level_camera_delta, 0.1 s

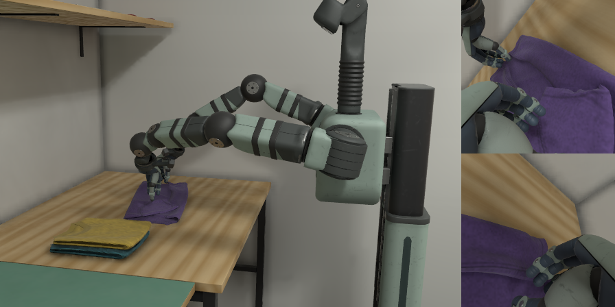R -237 452 1728, -1 100 1, -75 -1 66, 22, tips 13 22 105, 18 57 105, 4 57 106, -11 57 102. L -230 440 1486, 0 100 0, -6 0 -100, 45, tips 13 -10 104, 18 -69 105, 3 -68 105, -11 -69 102. Base. Camera 497, 0 20 98, 100 -2 0

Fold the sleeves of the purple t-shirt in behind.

R500502500t500500500i500500500m500500500r500500500 L501502500500500500500t500500500i500500500m500500500r500500500 B500500500
